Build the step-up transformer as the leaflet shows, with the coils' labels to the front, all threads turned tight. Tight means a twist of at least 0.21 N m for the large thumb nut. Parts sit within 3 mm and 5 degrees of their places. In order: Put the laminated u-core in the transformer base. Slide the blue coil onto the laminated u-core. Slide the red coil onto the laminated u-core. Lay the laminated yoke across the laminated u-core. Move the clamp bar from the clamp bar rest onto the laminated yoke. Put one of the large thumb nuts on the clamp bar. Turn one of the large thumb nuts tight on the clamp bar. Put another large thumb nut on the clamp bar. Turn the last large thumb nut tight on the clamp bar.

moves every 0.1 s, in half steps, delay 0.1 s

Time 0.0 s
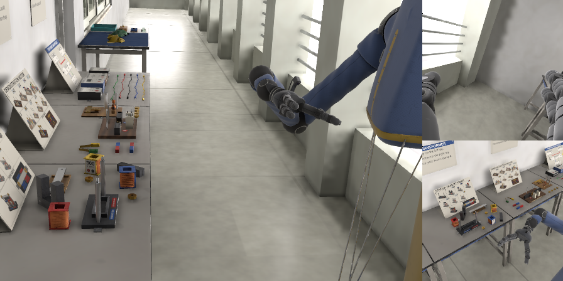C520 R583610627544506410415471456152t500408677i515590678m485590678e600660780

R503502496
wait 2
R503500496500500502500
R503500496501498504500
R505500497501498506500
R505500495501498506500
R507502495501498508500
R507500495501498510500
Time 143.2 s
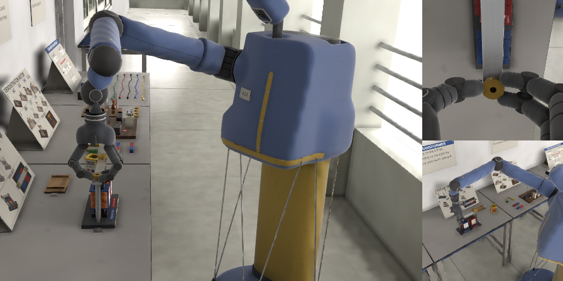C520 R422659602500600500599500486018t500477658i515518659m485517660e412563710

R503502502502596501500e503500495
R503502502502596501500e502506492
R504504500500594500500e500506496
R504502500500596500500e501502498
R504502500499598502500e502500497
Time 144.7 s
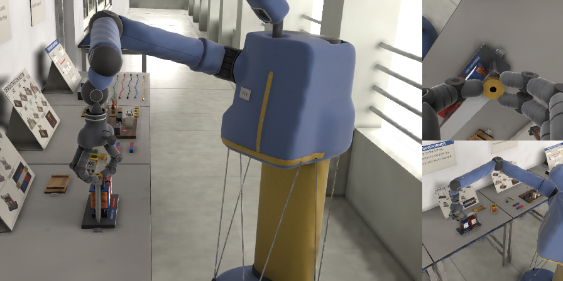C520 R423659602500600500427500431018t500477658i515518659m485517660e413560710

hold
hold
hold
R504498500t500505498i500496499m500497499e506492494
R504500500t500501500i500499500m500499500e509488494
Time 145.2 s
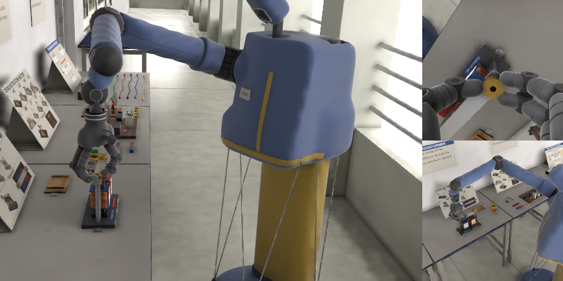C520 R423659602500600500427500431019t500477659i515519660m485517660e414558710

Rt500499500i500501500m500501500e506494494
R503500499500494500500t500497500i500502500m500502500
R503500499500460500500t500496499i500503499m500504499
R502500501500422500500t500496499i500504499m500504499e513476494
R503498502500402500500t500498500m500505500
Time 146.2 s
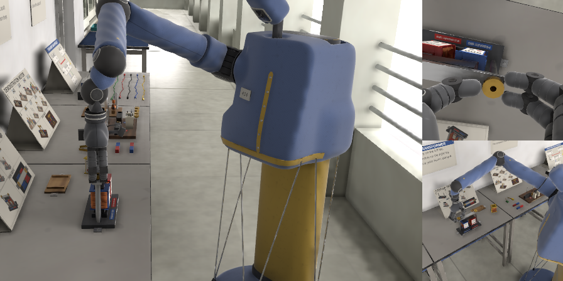C520 R423658602500600500541500409029t500473658i515525660m485524660e420545709

R502500501500398500500e523468493
R503500499500396500500
R503500499500394500500e527466491
R503500499498394499500
R502500501498394499500e531464491
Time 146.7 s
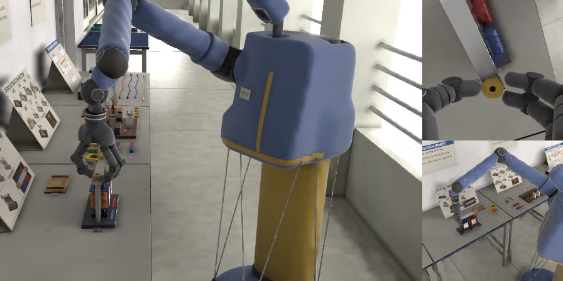C520 R423658602500600500598500482029t500473658i515525660m485525660e426536708

R503500502500392500500
R504498500500394500500
R503500499500392500500e539466486
R503500499500392500500
R503500499498392499500
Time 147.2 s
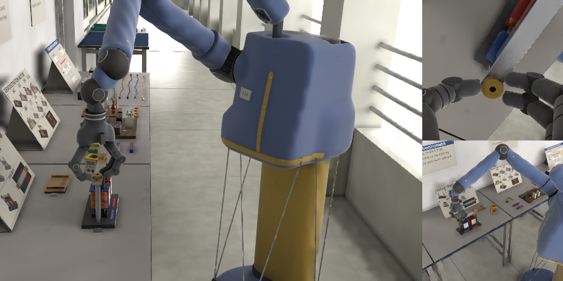C520 R423658602500600501568499573029t500473658i515525660m485525660e437526705

R503500499498392499500e542468486
R502500501498392499500
R504498500500394500500
R503500499500400500500e523490489
R503500499498400499500e505500496
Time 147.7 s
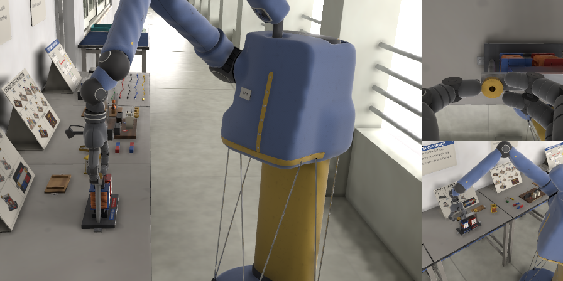C520 R423658602500600501476499597029t500473658i515525660m485525660e448518702

R502502501498404499500e497504501
R502500501498402499500e498502499
R504502500500402500500e498504496
R504502500500400500500t500503500i500498500m500498500e498506496
R504504500500400500500t500511500i500490500m500489500e498506496
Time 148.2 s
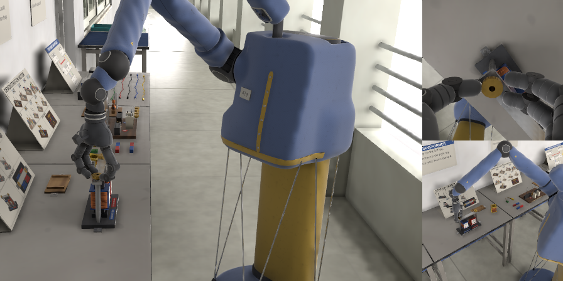C520 R423659602500600501409500541028t500474658i515525660m485525660e447518702

R502502501500402500500t500512500i500489500m500488500e497506498
R502502501500454500500t500500499i500501500m500501500
R500504500500536500500t500501497i500503499m500502498e458532512
R500504500500592500500t500504495i500500497m500499496
R499504502500610500500m500497497
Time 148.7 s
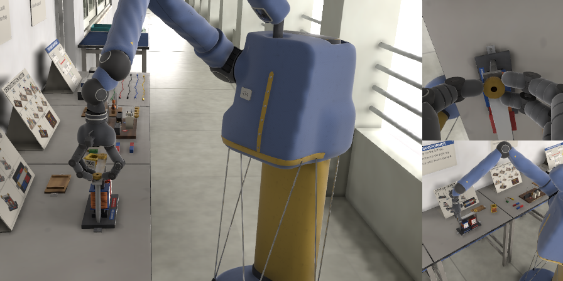C520 R423659602500600500406500533022t500477658i515521659m485521659e440523705

R502500501502614501500t500507497i500495498m500495498
R500500500502616501500
R502500501502612501500t500507498m500497500
R502500501500610500500i500496499
R502500501502608501500t500507497
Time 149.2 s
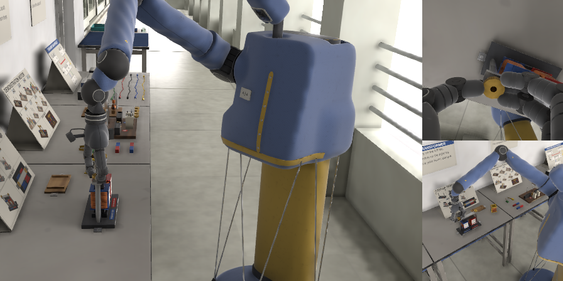C520 R423659602501600500489500599018t500478658i515519658m485518658e429533708

R501502503502608501500m500497499
R501502503502608501500t500508497e474540500
R502502504500608500500
R502502504501608503500
R503502502502606501500e482536498
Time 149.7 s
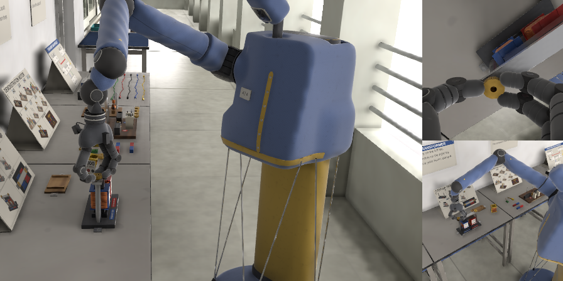C520 R422659602500600500571500570017t500478658i515519659m485518658e421544709

R505502503500602500500
R505502503500602500500
R505502503502602501500
R505502503502604501500e489530495
R506502501502604501500
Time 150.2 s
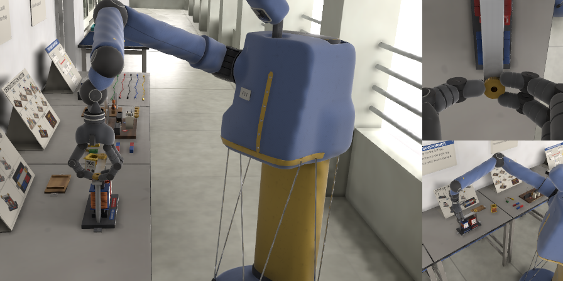C520 R422659602501600500599499483017t500479658i515519659m485518658e416553710

R506502501500604500500
R507504500499602502500
R507502500501600503500e494526494
R507502500502600501500
R507502497500600500500
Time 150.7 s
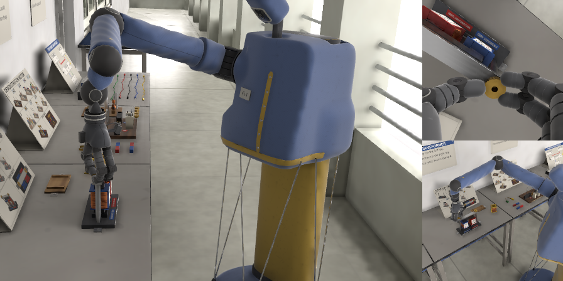C520 R422659603500600500545500411017t500479658i515519659m485518659e413560710

R506502499500598500500e496522491
R506502499500596500500e502508489
R505502496502598501500e505502491
R504502498502598501500e504502493
R504502498500598500500e503500495
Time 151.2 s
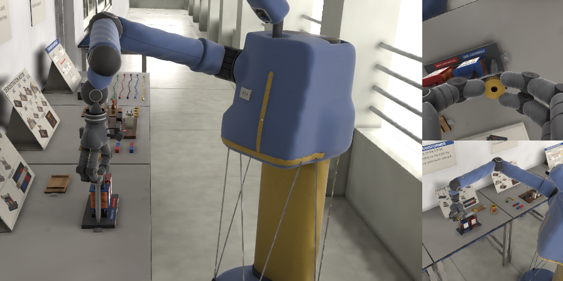C520 R423659603501600500457501410017t500479658i515519659m485518658e412563710

R502502497499598502500e503500495
R502502497501584503500t500504498i500497500m500498500
R501502498500548500500t500501499i500499500m500499500e502504492
R501502498500516500500t500499500i500501500m500501500
Rt500498500i500503500m500503500
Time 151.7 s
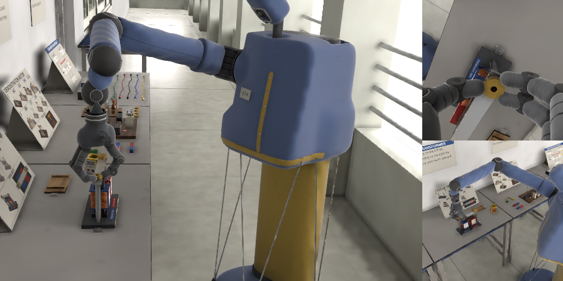C520 R423659603500600500414500449019t500477659i515519659m485518659e412563710

Rt500497500i500505500m500504500
Rm500504500
Rt500498500i500502500
hold
Rt500499500
Ri500501501m500501501
